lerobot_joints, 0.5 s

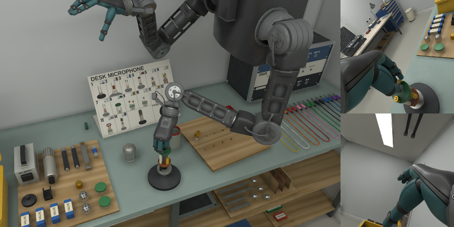R joints 36 15 -29 128 -6 -67 44, 583 -63 629, 76 30 -57, 61 -7 79, 96, tips 15 -12 123, 21 106 124, 4 106 125, -13 107 122. L joints 1 10 -39 113 -29 -103 79, 412 121 185, 0 -1 -100, -68 -73 0, 9, tips 14 -34 124, 25 -58 126, 6 -57 125, -10 -43 56. Torso joints 602. Base. Camera 734 885 1009, -33 -71 -62, -91 41 2
{"right_j1.pos": 35.8, "right_j2.pos": 15.0, "right_j3.pos": -29.1, "right_j4.pos": 127.5, "right_j5.pos": -5.9, "right_j6.pos": -66.9, "right_j7.pos": 44.1, "right_grip.pos": 100, "right_thumb_x.pos": 15.0, "right_thumb_y.pos": -12.1, "right_thumb_z.pos": 123.1, "right_index_x.pos": 21.1, "right_index_y.pos": 105.7, "right_index_z.pos": 124.2, "right_middle_x.pos": 4.0, "right_middle_y.pos": 106.3, "right_middle_z.pos": 125.3, "right_ring_x.pos": -12.5, "right_ring_y.pos": 106.7, "right_ring_z.pos": 121.6, "left_j1.pos": 1.1, "left_j2.pos": 9.6, "left_j3.pos": -39.1, "left_j4.pos": 113.1, "left_j5.pos": -29.4, "left_j6.pos": -103.2, "left_j7.pos": 78.8, "left_grip.pos": 9, "left_thumb_x.pos": 14.2, "left_thumb_y.pos": -33.5, "left_thumb_z.pos": 124.4, "left_index_x.pos": 25.1, "left_index_y.pos": -57.9, "left_index_z.pos": 126.4, "left_middle_x.pos": 5.7, "left_middle_y.pos": -56.9, "left_middle_z.pos": 125.2, "left_ring_x.pos": -10.0, "left_ring_y.pos": -43.3, "left_ring_z.pos": 55.6, "t1.pos": 602.4, "forward.pos": 0.0, "left.pos": 0.0, "turn_left.pos": 0.0}

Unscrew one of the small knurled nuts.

{"right_j1.pos": 35.7, "right_j2.pos": 15.0, "right_j3.pos": -29.2, "right_j4.pos": 127.5, "right_j5.pos": -6.0, "right_j6.pos": -66.8, "right_j7.pos": 44.2, "right_grip.pos": 100, "right_thumb_x.pos": 14.9, "right_thumb_y.pos": -12.0, "right_thumb_z.pos": 123.1, "right_index_x.pos": 21.1, "right_index_y.pos": 105.6, "right_index_z.pos": 124.2, "right_middle_x.pos": 3.9, "right_middle_y.pos": 106.3, "right_middle_z.pos": 125.3, "right_ring_x.pos": -12.6, "right_ring_y.pos": 106.7, "right_ring_z.pos": 121.6, "left_j1.pos": 4.3, "left_j2.pos": 37.8, "left_j3.pos": -41.5, "left_j4.pos": 122.7, "left_j5.pos": 9.0, "left_j6.pos": -67.0, "left_j7.pos": 37.7, "left_grip.pos": 18, "left_thumb_x.pos": 15.3, "left_thumb_y.pos": -30.3, "left_thumb_z.pos": 124.4, "left_index_x.pos": 24.0, "left_index_y.pos": -63.2, "left_index_z.pos": 125.3, "left_middle_x.pos": 6.7, "left_middle_y.pos": -62.8, "left_middle_z.pos": 125.1, "left_ring_x.pos": -10.0, "left_ring_y.pos": -41.1, "left_ring_z.pos": 65.1, "t1.pos": 603.3, "forward.pos": -0.1, "left.pos": -0.1, "turn_left.pos": 0.0}
